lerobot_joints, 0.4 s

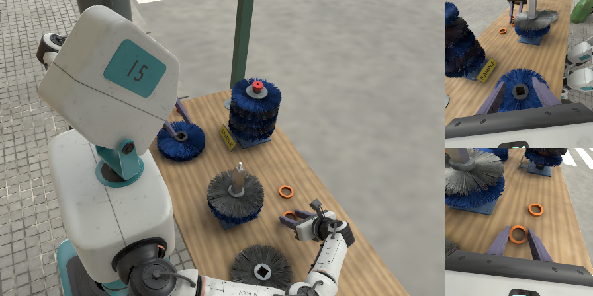R joints 77 32 -99 62 -45 54 -82, 568 -75 19, 0 71 -71, 100 0 0, 50. L joints 32 105 -61 104 -29 52 -96, 364 396 102, 30 -64 -71, -91 -42 0, 75. Torso joints 323. Base. Camera 15 -522 1078, 34 58 -74, 89 -45 6
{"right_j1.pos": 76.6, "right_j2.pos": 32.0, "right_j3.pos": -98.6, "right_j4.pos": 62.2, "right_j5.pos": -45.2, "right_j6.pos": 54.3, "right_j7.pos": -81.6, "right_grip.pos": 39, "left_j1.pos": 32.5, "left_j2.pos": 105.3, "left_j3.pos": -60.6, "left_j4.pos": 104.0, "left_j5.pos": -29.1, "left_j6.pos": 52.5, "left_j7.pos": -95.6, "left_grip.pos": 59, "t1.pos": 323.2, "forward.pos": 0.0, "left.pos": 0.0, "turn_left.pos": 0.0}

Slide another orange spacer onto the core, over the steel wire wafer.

{"right_j1.pos": 78.5, "right_j2.pos": 33.1, "right_j3.pos": -98.7, "right_j4.pos": 64.4, "right_j5.pos": -45.6, "right_j6.pos": 54.7, "right_j7.pos": -79.5, "right_grip.pos": 31, "left_j1.pos": 32.5, "left_j2.pos": 105.4, "left_j3.pos": -60.6, "left_j4.pos": 104.0, "left_j5.pos": -29.0, "left_j6.pos": 52.4, "left_j7.pos": -95.7, "left_grip.pos": 59, "t1.pos": 323.2, "forward.pos": 0.0, "left.pos": 0.0, "turn_left.pos": 0.0}
